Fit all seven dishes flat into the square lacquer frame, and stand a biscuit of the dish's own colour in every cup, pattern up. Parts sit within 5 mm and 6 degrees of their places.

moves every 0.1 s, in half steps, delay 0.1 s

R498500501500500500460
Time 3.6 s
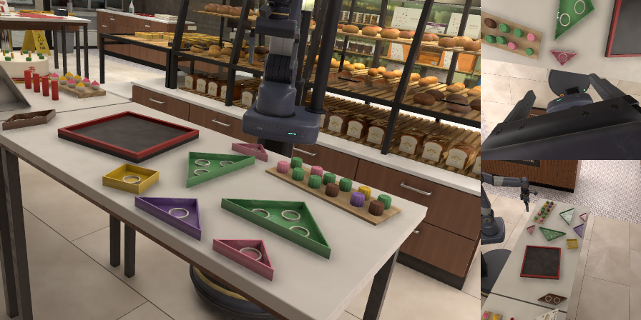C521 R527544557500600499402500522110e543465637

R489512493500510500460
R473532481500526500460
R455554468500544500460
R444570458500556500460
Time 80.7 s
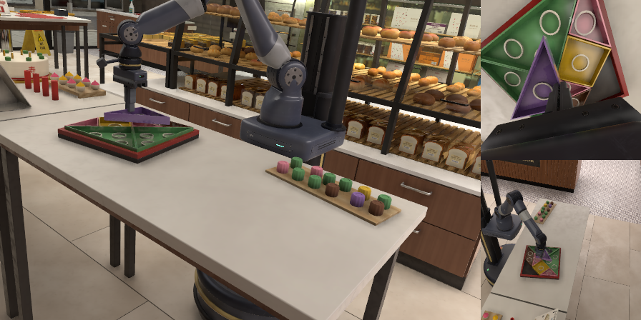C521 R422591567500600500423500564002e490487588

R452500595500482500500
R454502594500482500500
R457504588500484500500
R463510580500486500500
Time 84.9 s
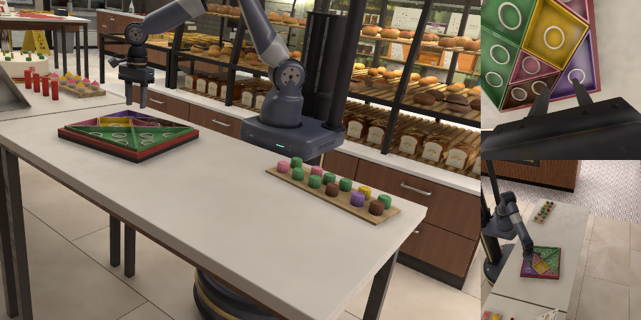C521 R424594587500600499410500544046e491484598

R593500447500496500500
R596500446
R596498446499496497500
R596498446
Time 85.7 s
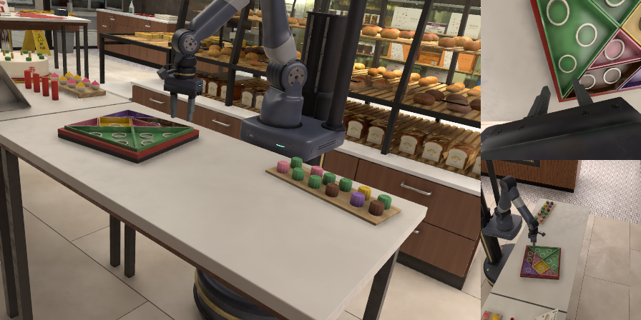C521 R465594563499600500408500539046e515472590

R593498447500496500500
R593498447498496499500
R593500447499496497500
R591500446
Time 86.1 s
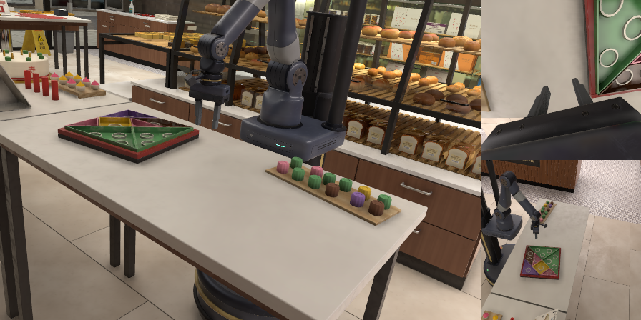C521 R484594552499600500407499537046e525469587

R594500445498496499500
R594498445498496499500
R594498445501496498500
R592500444
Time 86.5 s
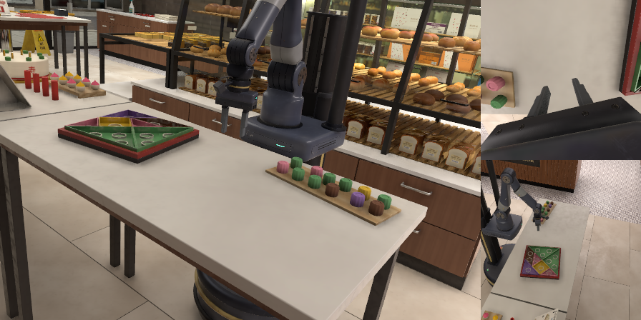C521 R504594540499600500406499535046e533469584

R593500443498496499500
R592500444498496499500
R589504447
R579510454501498498500
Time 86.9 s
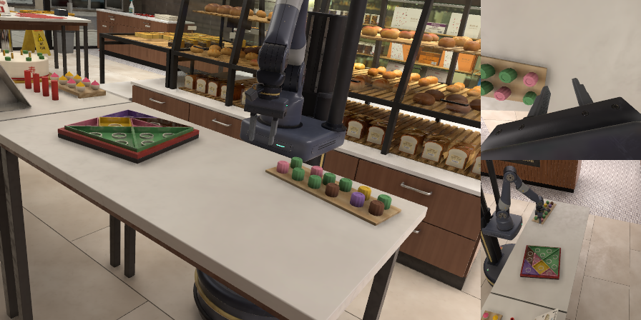C521 R527594527499600500405499532046e539470579

R560516463
R540520474499498497500
R522514486
hold
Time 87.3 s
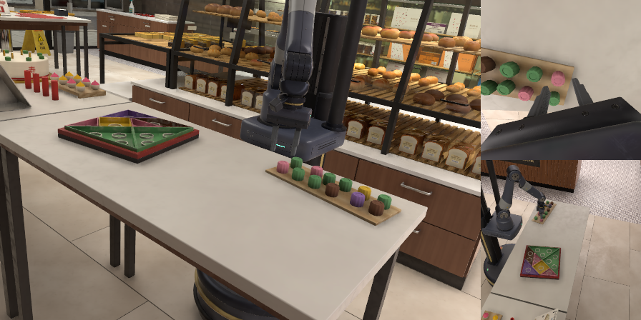C521 R541597519500600501405499531046e544472571

hold
hold
hold
hold
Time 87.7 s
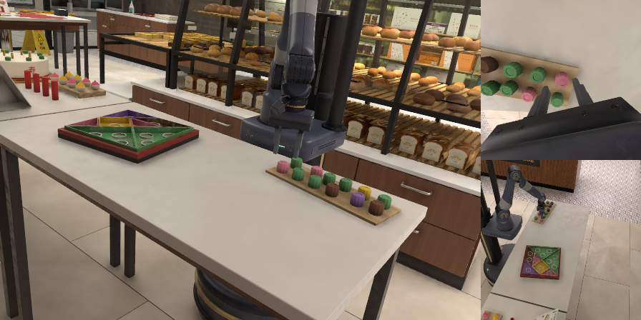C521 R542598518500600500405500531046e544473570

R497498503
R495498502
R497500501
hold
hold
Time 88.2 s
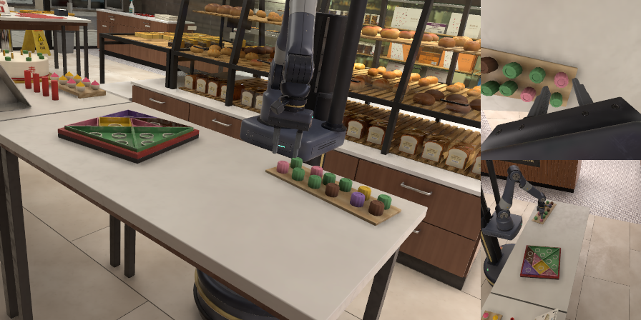C521 R541598518500600500405500531046e544473570

R500510504
R499522506
R500528504
R499528502
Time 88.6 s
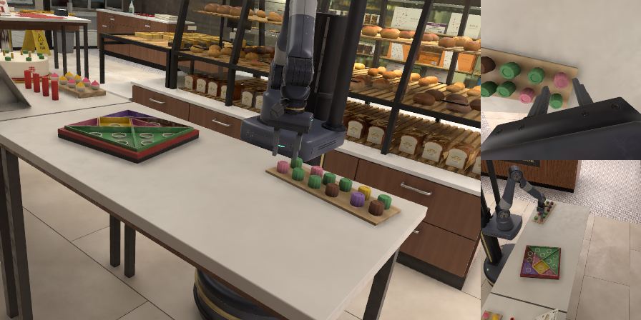C521 R541600518500600500405500531046e544474568

R499522502
R499514502
R499506502
hold
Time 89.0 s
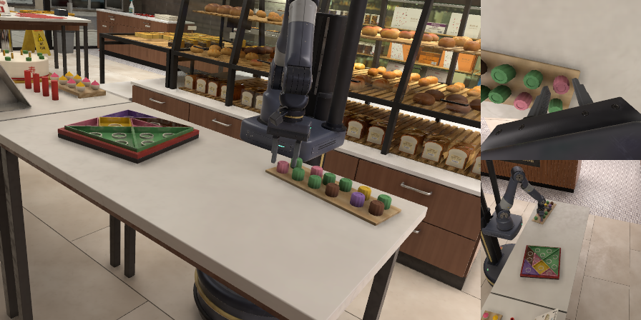C521 R541605518500600500405500531046e543476564

hold
R499498502499500502481
hold
hold
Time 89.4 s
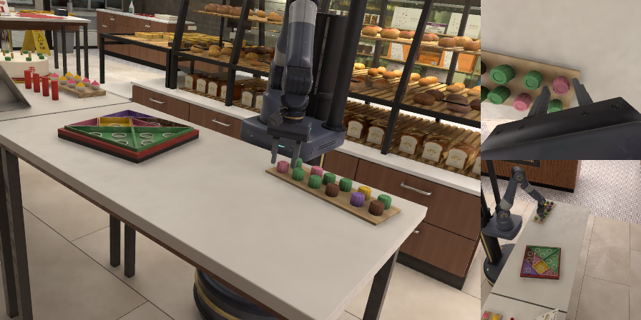C521 R541605518500600500405500531046e544476564

hold
hold
hold
R499500502501500498495
hold
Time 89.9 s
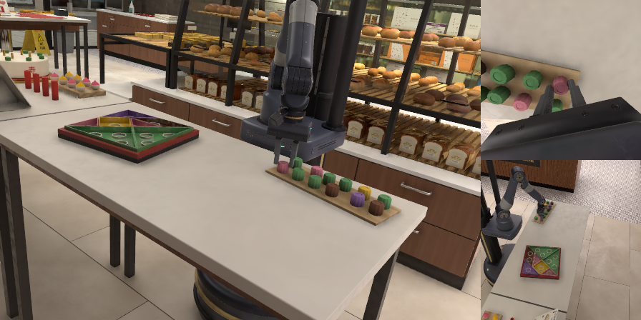C521 R542605518499600500405499531032e544476564

R499500502500500500500
hold
hold
R499468502
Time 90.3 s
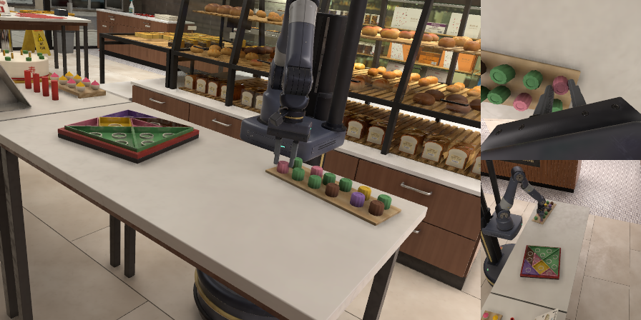C521 R542605518500600500405500531032e544476564

R492438503
R465432511
R433442518
R408462525
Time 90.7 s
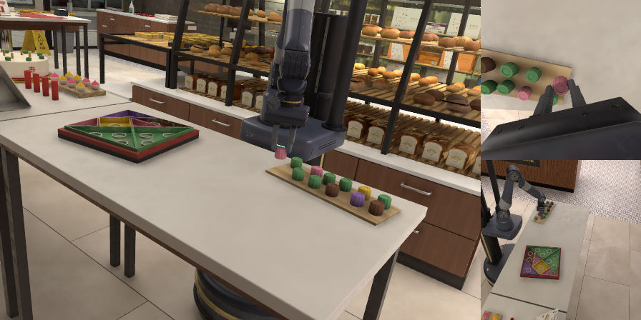C521 R536594520500600500405500530032e543472573

R398482527
R393494529
R395500530
R393502529
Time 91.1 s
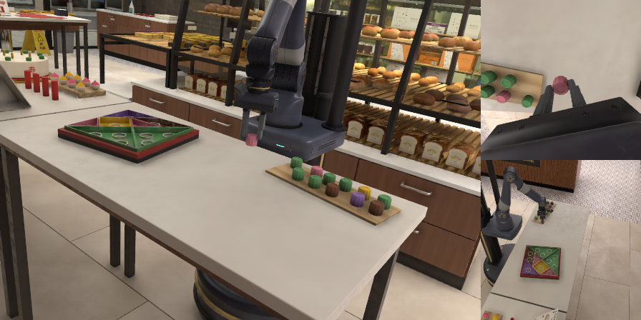C521 R517590525500600500405500531032e536470580

R394500528
R393500529500500500500
R396500528
R393502529
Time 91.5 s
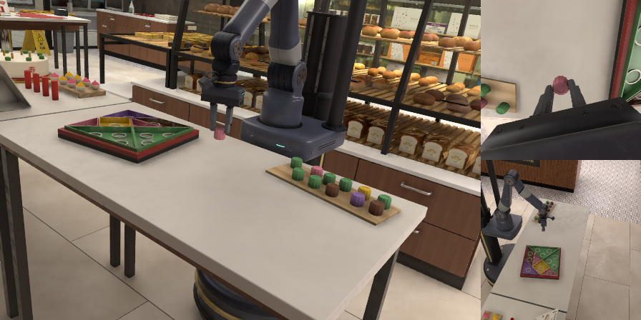C521 R492590532501600500405501531032e528471580

R393502529
R391500529
R394500528
R393502529
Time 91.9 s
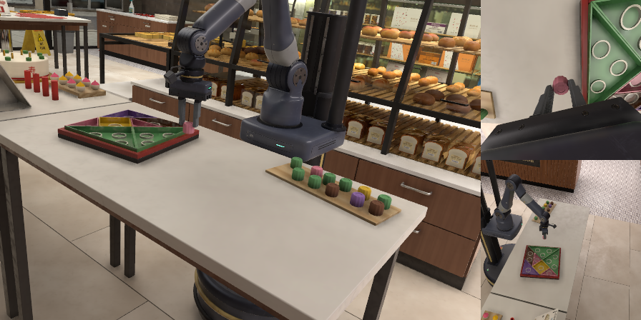C521 R469590539501600500405501531032e517474580

R393502529
R394500528
R396500528
R396500528
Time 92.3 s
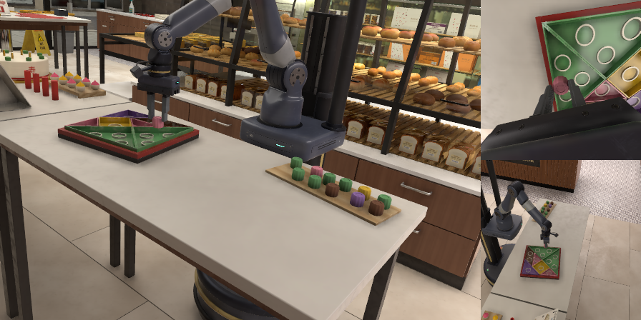C521 R445590545500600500405500530032e504479580

R396500528
R396500528
R396500528
R396500528
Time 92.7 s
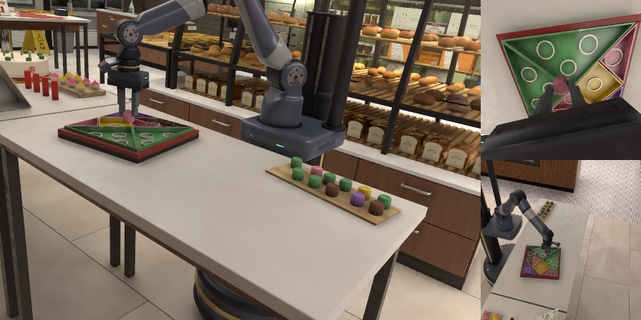C521 R422590552500600500405500531032e491488581

R398502527
R403504527
R413508525
R435514519
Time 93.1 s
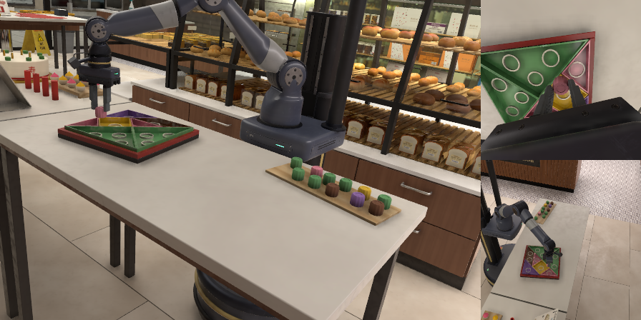C521 R400591558500600500405500531032e477501583

R455518513499500502500
R477512507
hold
R503498499
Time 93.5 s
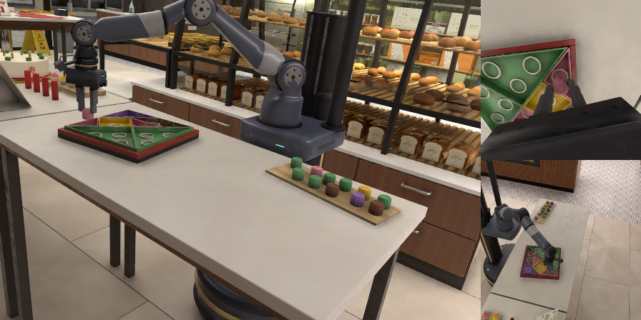C521 R392594560500600500405500530032e469512584

hold
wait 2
R504498502
R504496500
hold
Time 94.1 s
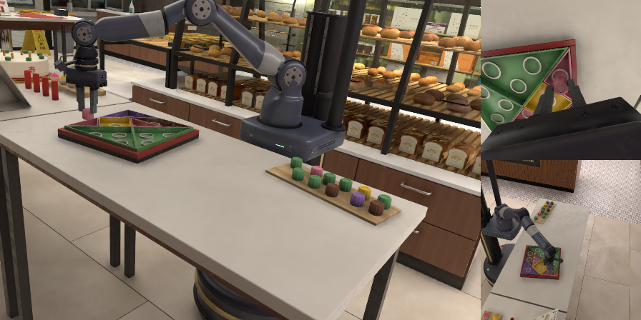C521 R392594560500600500405500530032e470511583

hold
hold
R502512501
R504524500
R503530499
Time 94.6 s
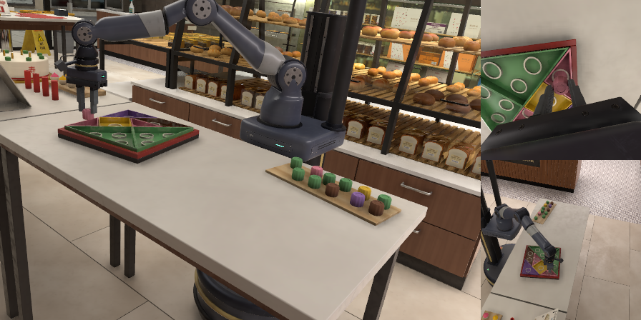C521 R392594560500600500405500530032e469512583

R503530499
R502526501
R502514501500500500511
R502506501
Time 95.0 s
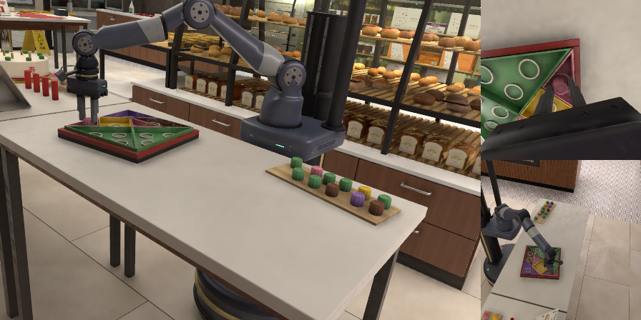C521 R392602559500600500405500530032e468514583

hold
hold
hold
hold
R513472499
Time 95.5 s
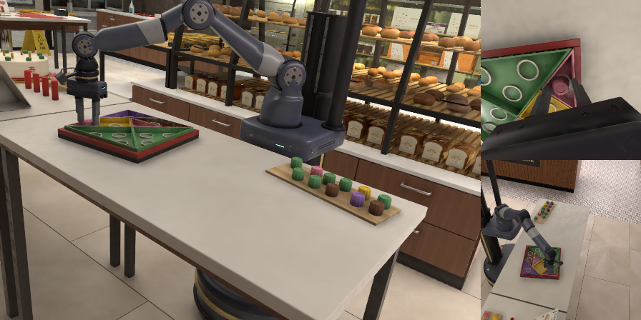C521 R392603559500600500405500530043e468515583

R530448496500500500503
R564452489
R594474485
R608486482500498500500
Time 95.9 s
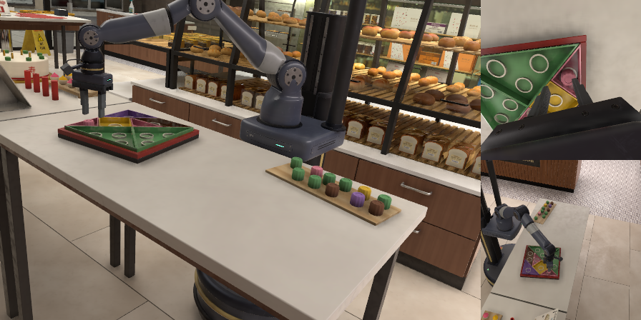C521 R399595558500600500405500530046e474505583

R610492483
R610496483
R611498481
R611498481
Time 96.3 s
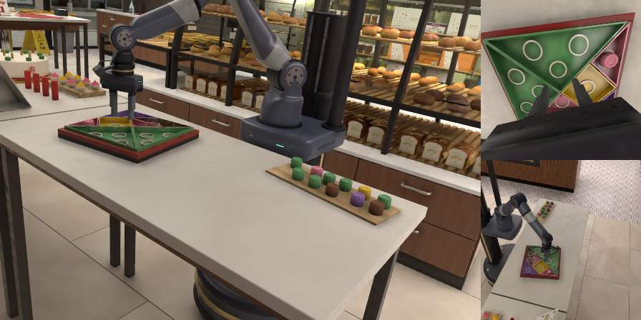C521 R420594554499600500404499530046e488490582

R610498483
R608498482500498500500
R609500480
R608500482
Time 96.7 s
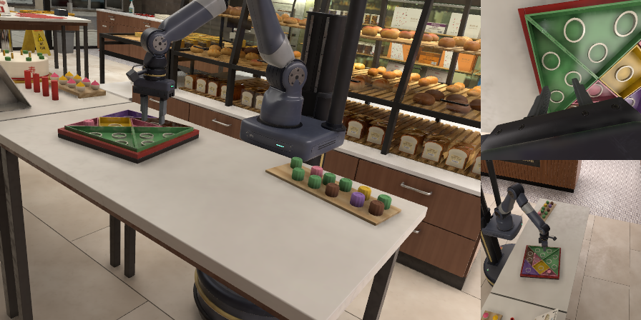C521 R447594549499600500404499529046e502480581

R608498482499498497500
R608498482
R607498481
R608498482
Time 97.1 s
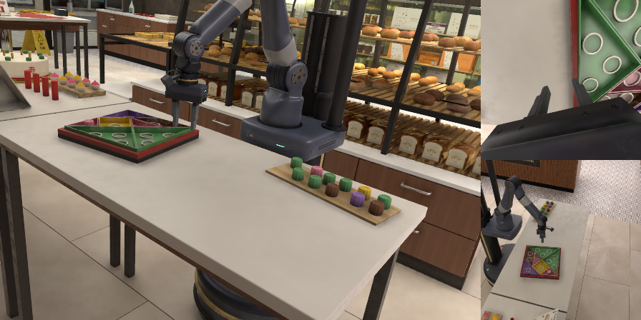C521 R471594544500600500404500528046e515474581

R608498482500498500500
R608500482
R609500480
R609500480
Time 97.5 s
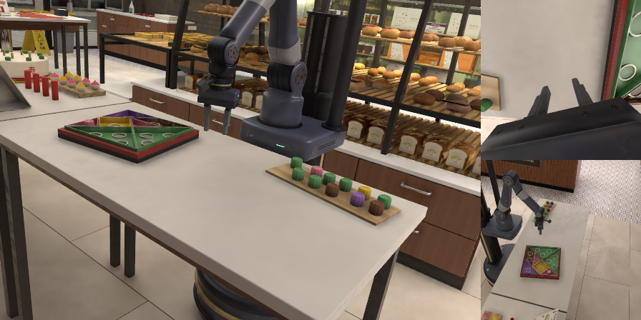C521 R494594540499600500404499527046e527470583

R609498480
R607498481499498497500
R607498481
R607500480500498500500
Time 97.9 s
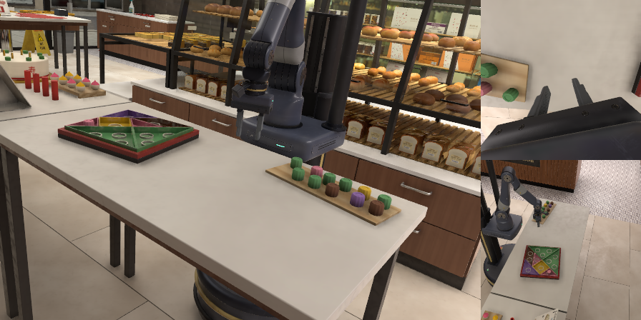C521 R518594535499600500404499527046e537468584

R607502480
R602504482
R591508481
R570516485
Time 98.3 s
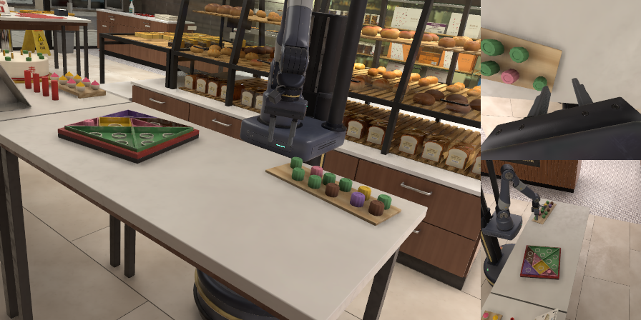C521 R539594532499600500403499526046e544468582

R549520489
R525514493
R507504499
hold
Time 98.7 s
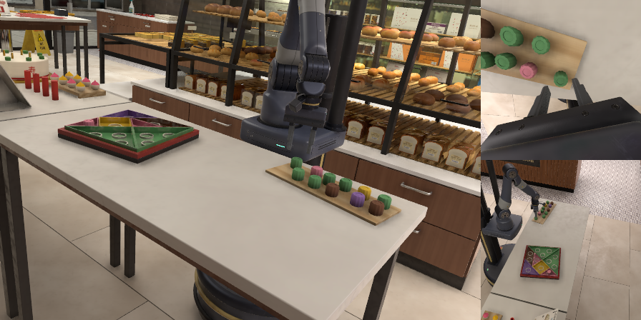C521 R553598529499600500403499526046e548470577

hold
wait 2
R497500501
R496500500
hold
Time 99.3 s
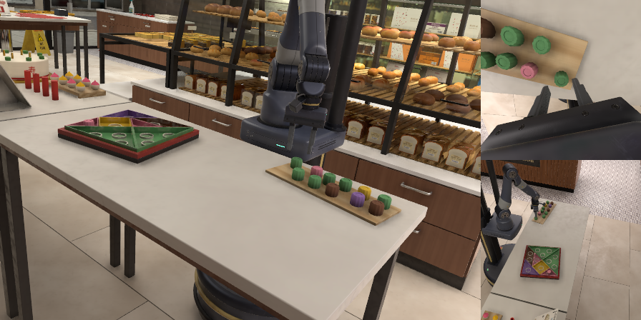C521 R553598529500600500403500526046e548470577

hold
hold
R499512502
R497524501
R497528501
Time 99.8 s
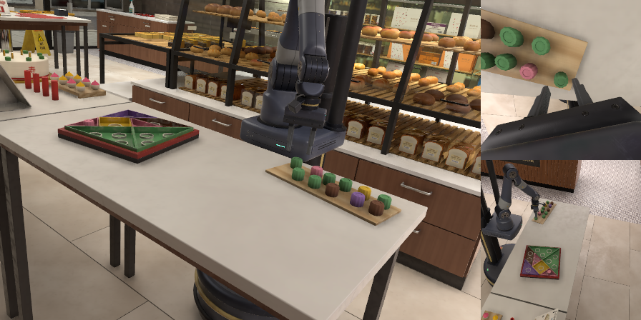C521 R552599529500600500403500526046e548470576

R499526502
R499520502
R499512502
R499506502
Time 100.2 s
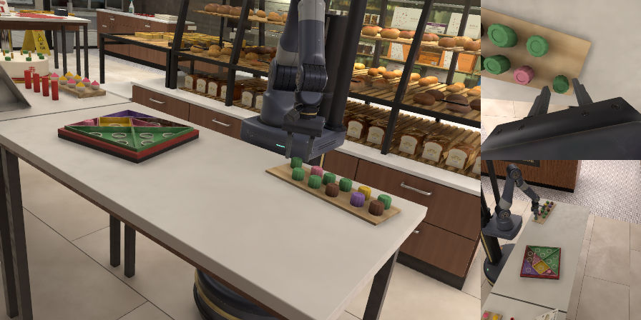C521 R552604529500600500403500526046e549473570

hold
hold
R499498502500498500481
hold
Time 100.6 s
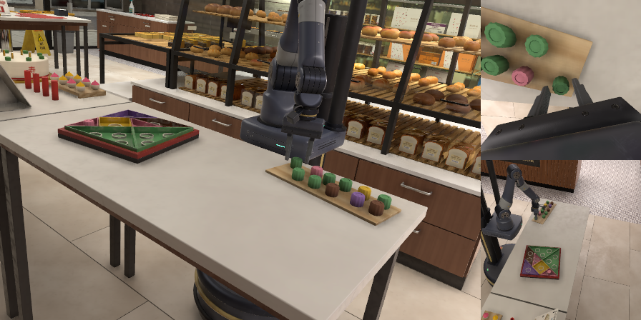C521 R552606529500600500403500526046e549473569

hold
hold
hold
hold
R497470501
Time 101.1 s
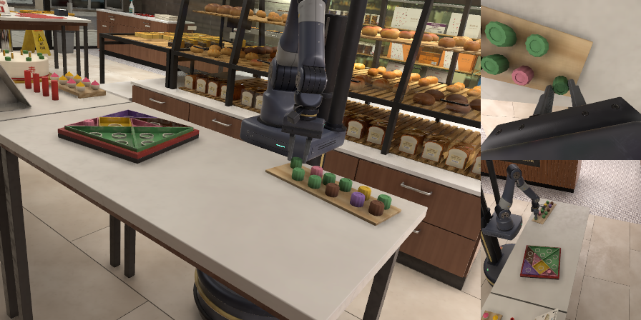C521 R552606529500600500403500525032e549473569

R493440501
R465432504
R433442508
R408464510
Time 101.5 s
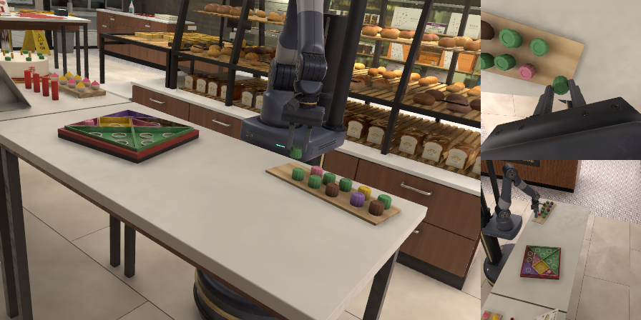C521 R549596529500600500403500525032e547469579

R397484509500502500500
R395494511
R393498510
R392500512
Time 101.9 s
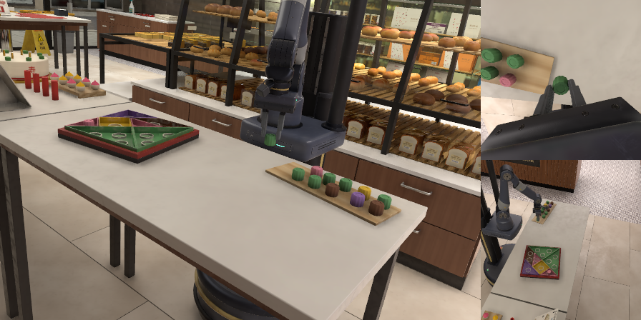C521 R528590531501600500403501526032e541468585

R392502512
R393502510
R393502510
R392500512
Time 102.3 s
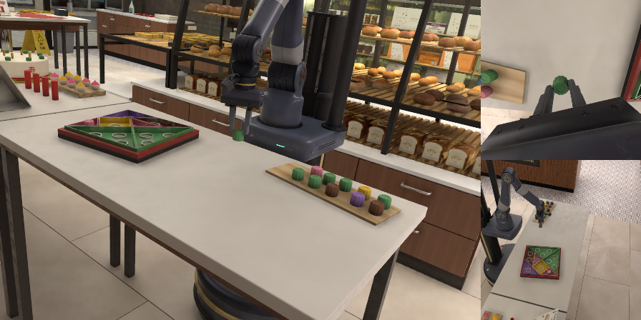C521 R505590533500600500403500526032e533469583

R392500512
R392502512
R393502510500500500500
R393502510
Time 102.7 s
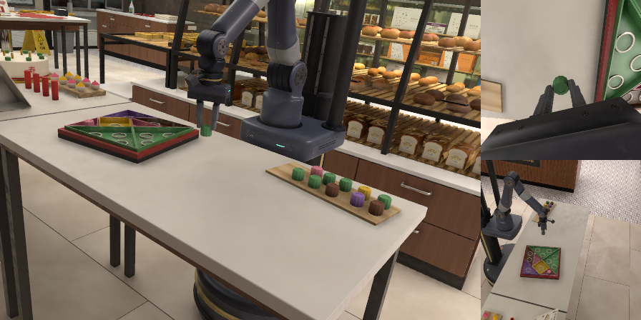C521 R485590536500600500403500526032e522472581

R393502510
R393500510
R395500511
R395500511
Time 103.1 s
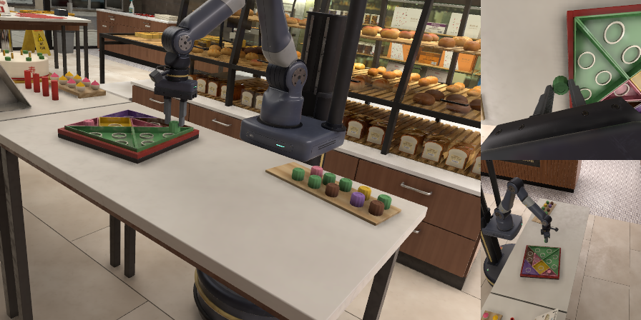C521 R461590538501600500403501526032e509478578

R395500510
R395500511
R395500510
R395500510
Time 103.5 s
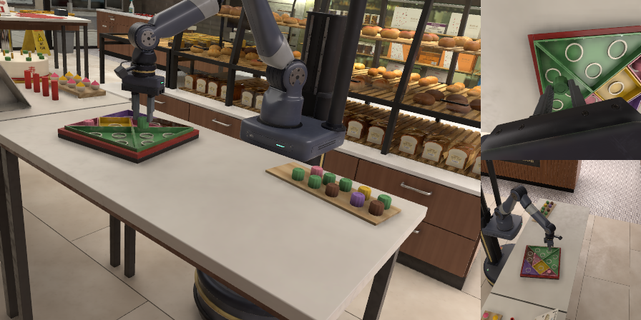C521 R435590541501600500403500526032e496486577

R395502510
R401504511
R413508510
R431514507
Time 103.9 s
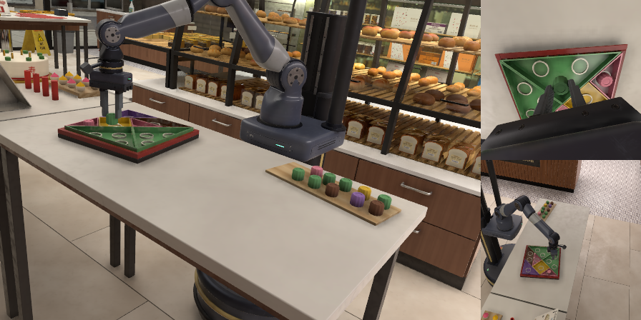C521 R413591543501600500403501526032e482498576

R454518506
R479512504
R495502502
hold
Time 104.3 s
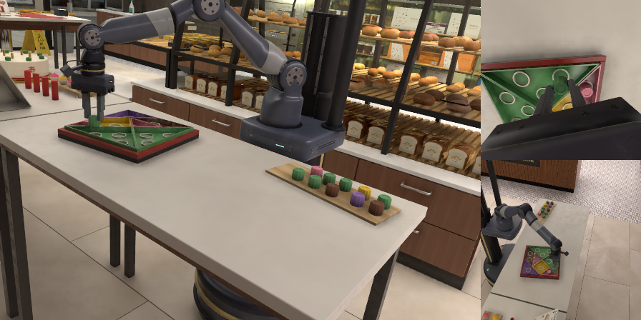C521 R402594545500600500403500526032e475508576

hold
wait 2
R504498502
hold
R504498500
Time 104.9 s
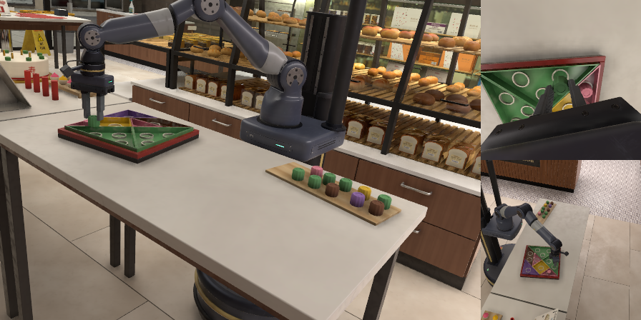C521 R401594545500600500403500526032e475507576

hold
R502498501
hold
R501504503
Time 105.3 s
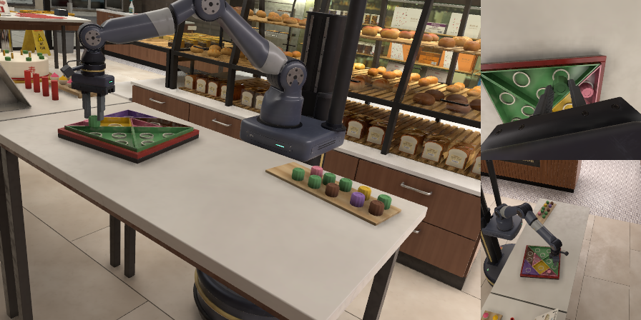C521 R402594544500600500403500526032e475507576

R502516501
R502526501
R502530501
R502528501
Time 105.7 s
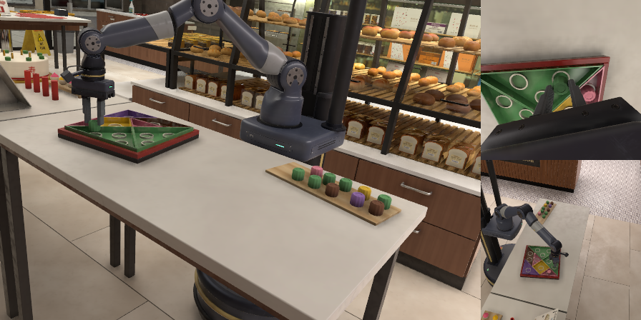C521 R402598544500600500403500526032e474509576

R504520502
R502510501500500500511
R502504501
hold
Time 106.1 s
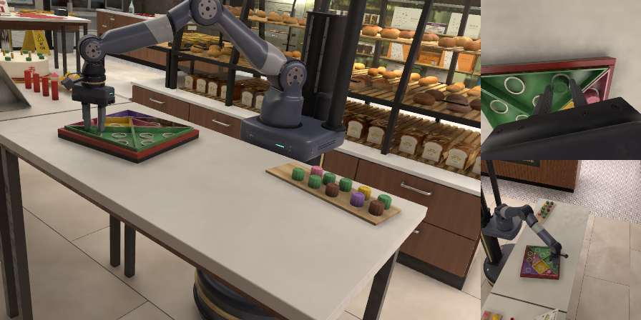C521 R402603544500600500403500526040e473510575

hold
R501496503
hold
hold
hold
